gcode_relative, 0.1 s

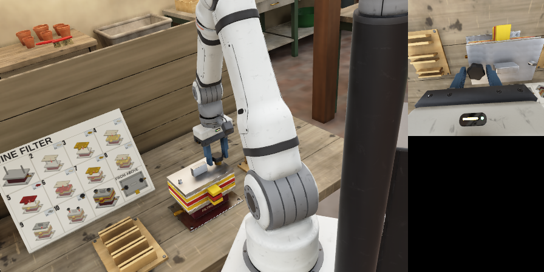R 322 -301 148, 0 0 -100, 55 83 0, 47. Base. Camera -66 512 771, 39 -76 -52, -91 -38 -14

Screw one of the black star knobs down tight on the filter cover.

G91 G1 X0.0 Y0.0 Z0.0 A-0.1 B0.0 C10.5 S51.6
